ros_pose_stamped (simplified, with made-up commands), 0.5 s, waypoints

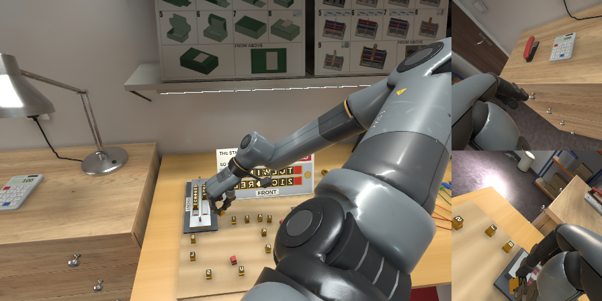R 363 -359 974, -1 0 -100, 59 81 0, 0, tips 16 34 123, 24 57 125, 6 45 64, -13 41 57. L 569 209 1183, 0 0 -100, -100 0 0, 96, tips 17 13 122, 29 -106 123, 6 -107 125, -18 -107 121. Base. Head -51 38. Camera 104 -67 1494, 50 -62 -61, -78 -63 0
right_pose: {position: {x: 0.3632, y: -0.3595, z: 0.9745}, orientation: {x: -0.309, y: -0.951, z: -0.001, w: 0.005}}
right_gripper: {position: 0.0000}
right_thumb: {thumb_x: 0.0155, thumb_y: 0.0343, thumb_z: 0.1231}
right_index: {index_x: 0.0244, index_y: 0.0568, index_z: 0.1252}
right_middle: {middle_x: 0.0056, middle_y: 0.0446, middle_z: 0.0643}
right_ring: {ring_x: -0.0134, ring_y: 0.0414, ring_z: 0.0568}
left_pose: {position: {x: 0.5686, y: 0.2086, z: 1.1829}, orientation: {x: -0.707, y: 0.708, z: 0.000, w: 0.000}}
left_gripper: {position: 0.0960}
left_thumb: {thumb_x: 0.0169, thumb_y: 0.0126, thumb_z: 0.1220}
left_index: {index_x: 0.0291, index_y: -0.1060, index_z: 0.1235}
left_middle: {middle_x: 0.0056, middle_y: -0.1069, middle_z: 0.1246}
left_ring: {ring_x: -0.0180, ring_y: -0.1070, ring_z: 0.1210}
base: {forward: 0.0000, left: 0.0000, turn_left: 0.000}
head: {pan: -0.888, tilt: 0.656}

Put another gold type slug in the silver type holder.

right_pose: {position: {x: 0.4565, y: -0.3858, z: 0.9608}, orientation: {x: -0.553, y: -0.833, z: -0.001, w: 0.001}}
right_gripper: {position: 0.0004}
right_thumb: {thumb_x: 0.0193, thumb_y: 0.0474, thumb_z: 0.1191}
right_index: {index_x: 0.0234, index_y: 0.0430, index_z: 0.1199}
right_middle: {middle_x: 0.0056, middle_y: 0.0446, middle_z: 0.0641}
right_ring: {ring_x: -0.0134, ring_y: 0.0424, ring_z: 0.0562}
left_pose: {position: {x: 0.5691, y: 0.2083, z: 1.1826}, orientation: {x: -0.707, y: 0.708, z: 0.000, w: 0.000}}
head: {pan: -0.886, tilt: 0.656}
